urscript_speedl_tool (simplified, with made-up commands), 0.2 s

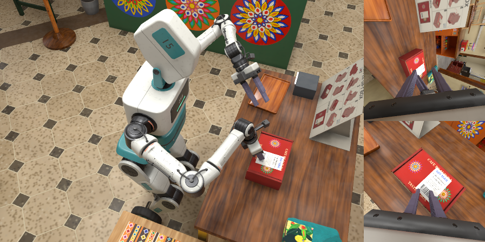R 324 1303 838, 40 91 10, 25 0 -97, 30. L 331 1151 1021, 49 62 -62, 61 -75 -26, 50. Base. Camera 2233, -2 78 62, 100 2 0

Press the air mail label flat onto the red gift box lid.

right: speedl(in_tool([-0.017, -0.001, 0.026, 0.00, 0.00, 0.00]), a=5)
right: rq_move(196)
left: speedl(in_tool([0.000, 0.000, 0.000, 0.00, 0.00, 0.00]), a=5)
left: rq_move(155)
set_base([0.000, 0.000, 0.00])
